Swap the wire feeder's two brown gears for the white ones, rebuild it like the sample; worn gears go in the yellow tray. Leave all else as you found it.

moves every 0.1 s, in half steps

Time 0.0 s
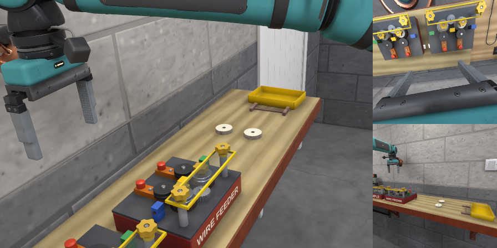C525 R448556370500600500457500410110

R503498500
R506488500500520500500
R511474500500552500500
R537468502500590500500
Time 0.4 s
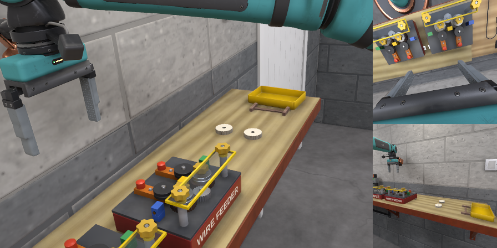C525 R449554370500600500442500418110

R569474504500614500460
R603488506500628500460
R622504505500632500460
R624524505500634500470
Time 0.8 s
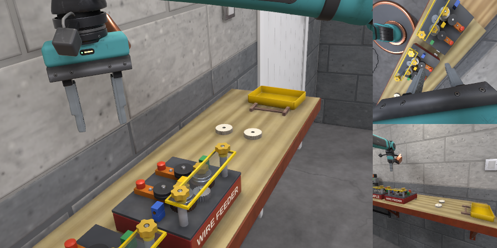C525 R466553371500600500402500480041

R622544505500634500500
R609566506500634500500
R595584505500634500500
R571602503500634500500
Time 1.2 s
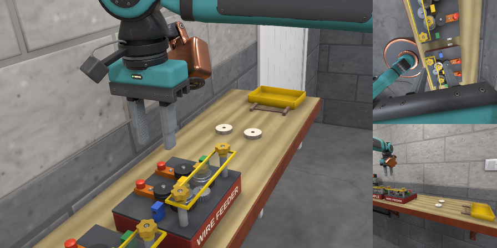C525 R482563372499600500413499549040

R551612502499632499500
R533606500499630499500
R518590499499624499500
R508568500501596499500
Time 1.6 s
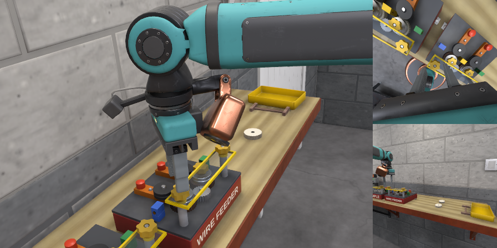C525 R489581372500600500472500596040

R503550500500556500500
R501532499
hold
R503504497500500500500
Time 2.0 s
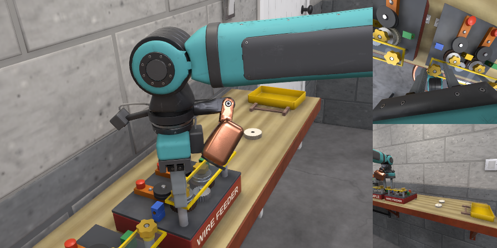C525 R489589372500600500497500600040

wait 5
R503496500
hold
R504496499
hold
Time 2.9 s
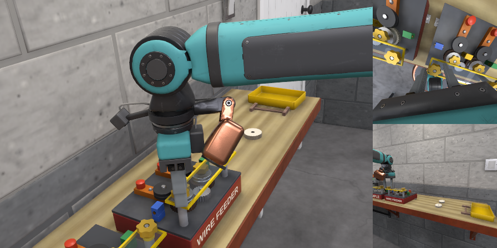C525 R489588372500600500497500600040

hold
hold
R501498499500500500460
hold
hold
